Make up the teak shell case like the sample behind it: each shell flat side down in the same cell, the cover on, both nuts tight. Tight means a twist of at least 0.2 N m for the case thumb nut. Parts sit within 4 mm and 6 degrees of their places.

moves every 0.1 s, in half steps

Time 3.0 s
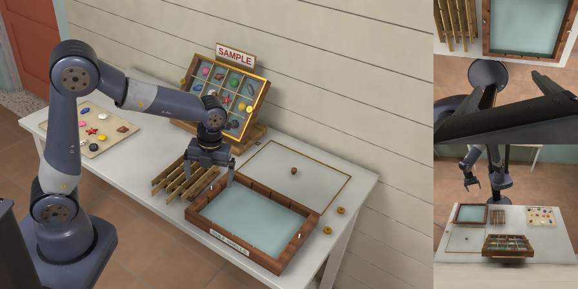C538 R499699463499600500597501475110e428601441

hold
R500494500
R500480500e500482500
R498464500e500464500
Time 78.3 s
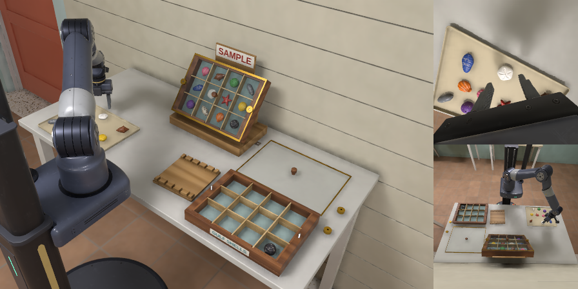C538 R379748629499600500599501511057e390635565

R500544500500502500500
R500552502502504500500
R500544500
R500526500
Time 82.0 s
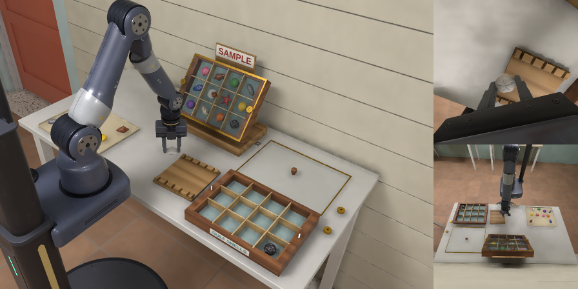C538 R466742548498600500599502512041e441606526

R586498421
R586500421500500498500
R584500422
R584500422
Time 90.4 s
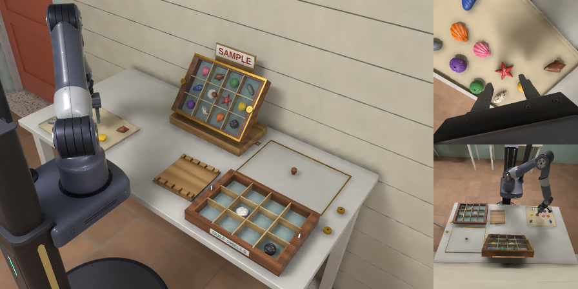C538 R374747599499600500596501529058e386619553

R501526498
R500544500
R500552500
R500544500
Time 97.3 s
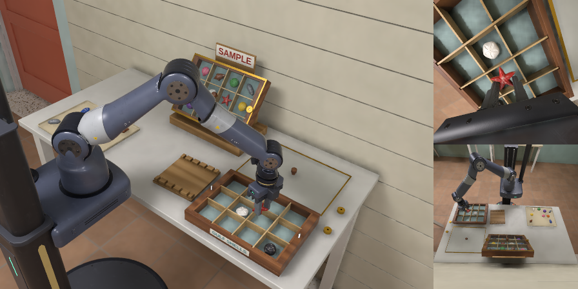C538 R544744477499600501577500563031e479629481

R528520479
R511518493
hold
hold
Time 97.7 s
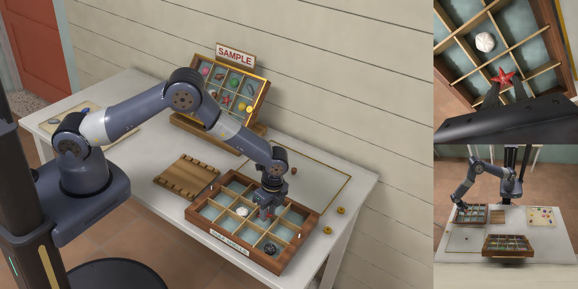C538 R547747475499600500577501564031e483634480

hold
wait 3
R496498501
R494498501
hold
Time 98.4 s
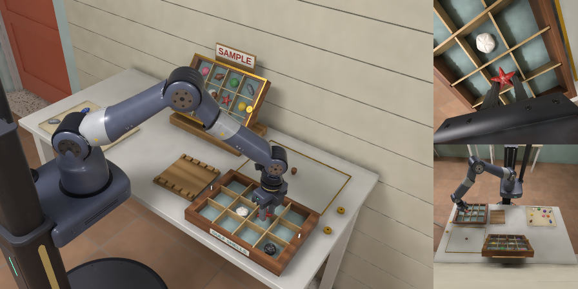C538 R547747475499600500577501564031e482634480

hold
hold
R498512500
R498524500
R498538500
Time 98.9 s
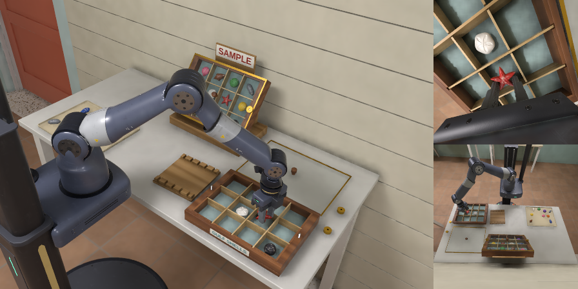C538 R546750475499600500577501564031e483635480

R498546499
R498538499
R498524500501500498510
R498508500502500500506
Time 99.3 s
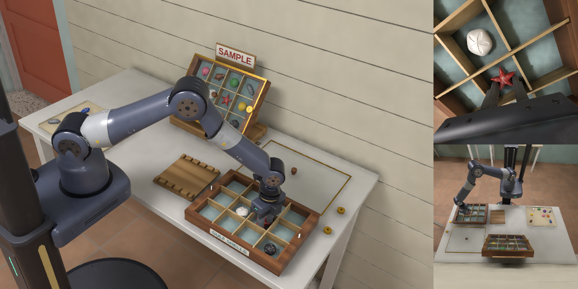C538 R546757475500600501577500564031e486640480

R498502500500500500500
hold
hold
hold
R498478500
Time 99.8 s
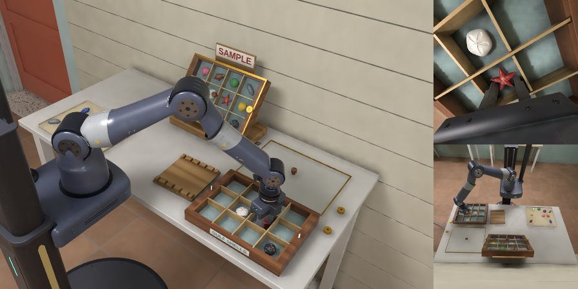C538 R546758475499600501577500564037e486640480

R496454501
R489434505
R477428514500502500517
R453448534
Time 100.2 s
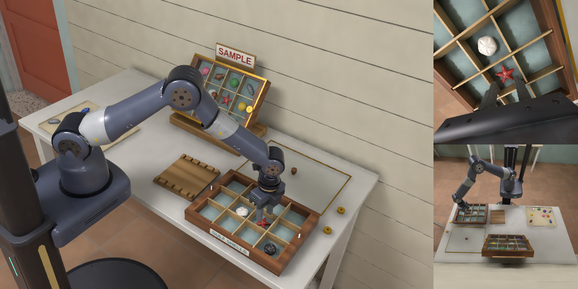C538 R544746477500600501577500564042e481631481

R429474553500504500500
R412492563500506500500
R407496564500506502500
R405500567500504502500
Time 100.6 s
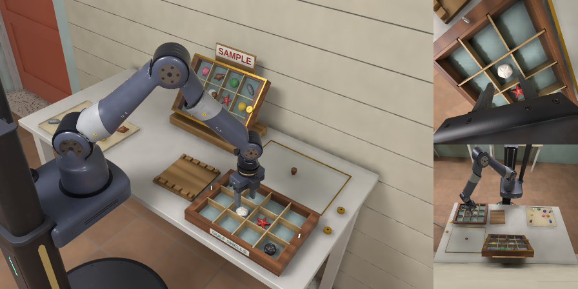C538 R527742489500600500579500561054e472619488

R407500566500504500500
R407500566500506500500
R407498566502506501500
R407498566502506501500
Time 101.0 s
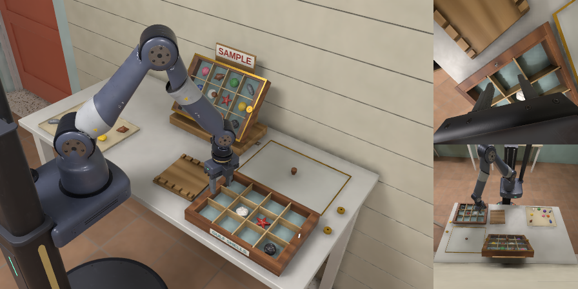C538 R507742504500600500582500558054e464611496

R407500566
R405500567500504500500
R407500566500506500500
R407500566500506502500
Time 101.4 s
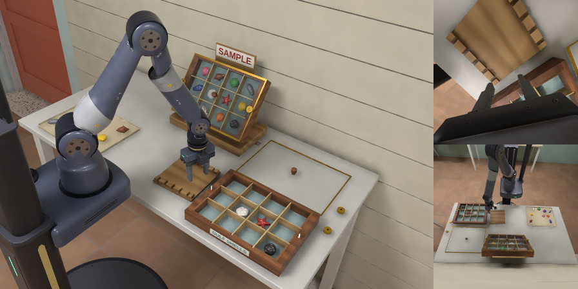C538 R487742518500600500584500555054e455606506

R407498566500506502500
R407498566502506501500
R407500566502504501500
R408500568502504501500
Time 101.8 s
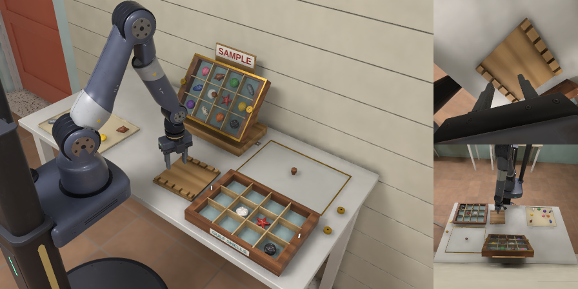C538 R467742532500600500586500551054e445604517

R408500568500506502500
R405500567500506502500
R407500566502506501500
R406498569502506501500
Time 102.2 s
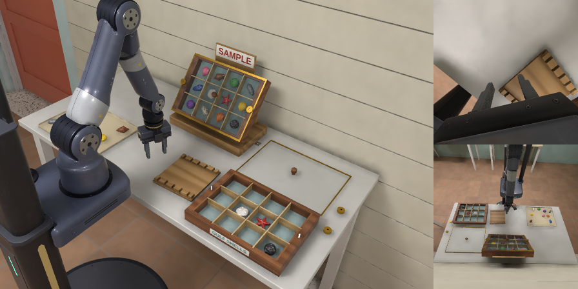C538 R447742547500600500588500548054e433603527

R408498568500504502500
R408500568500504502500
R407500566500506502500
R406500569502506501500
